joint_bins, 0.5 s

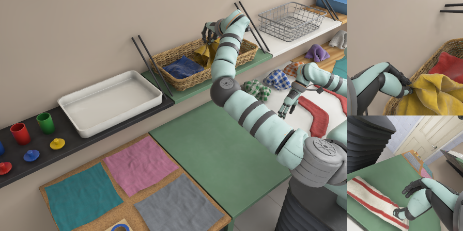R joints 32 48 -19 109 116 -102 -17, 426 -195 134, 0 0 -100, 1 100 0, 40, tips 12 13 104, 18 66 105, 3 66 105. L joints 105 34 -59 65 71 -86 79, 703 45 465, 38 0 -92, -92 1 -38, 0, tips 11 -29 105, 18 -39 105, 2 -41 106. Torso joints 237. Base. Camera -146 796 1028, 64 -42 -65, -58 -81 -4

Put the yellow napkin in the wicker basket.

128 128 128 128 128 128 128 126 128 128 128 128 128 128 128 128 128 126 125 127 121 120 138 123 0 128 128 128 128 128 128 128 128 128 128 128 128 128
